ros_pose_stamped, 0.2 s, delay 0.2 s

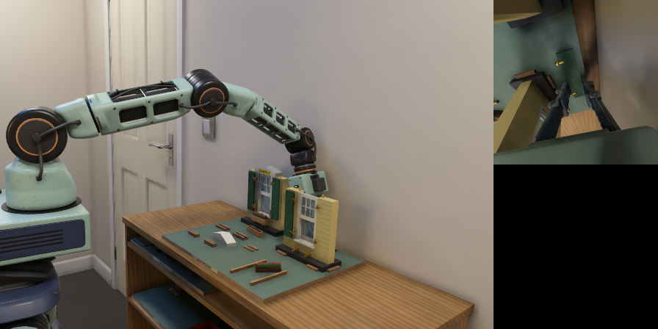R 712 -113 37, 3 -34 -94, 100 9 0, 29. Base. Camera -89 -935 451, 55 82 -18, 83 -55 3
pose: {position: {x: 0.7117, y: -0.1132, z: 0.0366}, orientation: {x: 0.663, y: 0.727, z: -0.117, w: 0.130}}
gripper: {position: 0.0289}
base: {forward: 0.0000, left: 0.0000, turn_left: 0.000}

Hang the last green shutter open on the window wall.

pose: {position: {x: 0.7112, y: -0.1195, z: 0.1109}, orientation: {x: 0.717, y: 0.670, z: -0.025, w: 0.191}}
gripper: {position: 0.0231}
base: {forward: 0.0001, left: 0.0000, turn_left: 0.000}
